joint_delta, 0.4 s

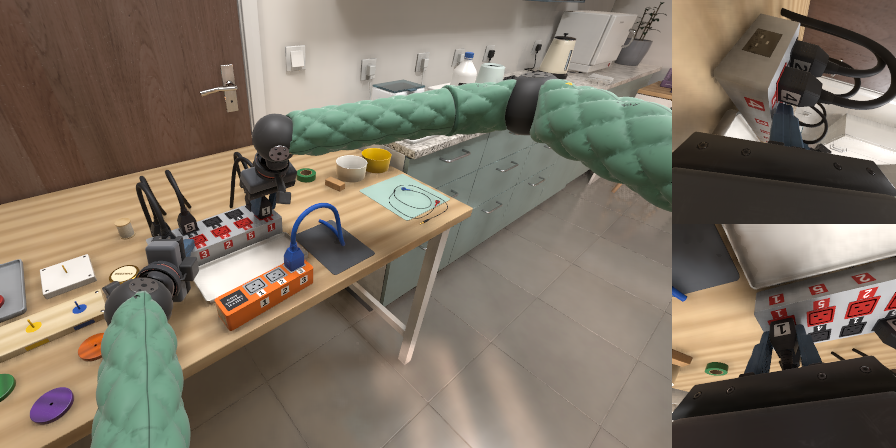R joints 63 84 -71 100 66 -73 67, 699 -740 77, 26 -28 -93, 74 68 0, 33. L joints 66 -21 -78 40 128 -25 -162, 825 -600 62, 11 -97 -23, 2 -23 97, 0. Torso joints 614. Camera 510 -87 511, 2 -81 -59, -100 -6 4

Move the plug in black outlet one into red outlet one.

R504493475487497518501487 L504484485466496486509500 T497
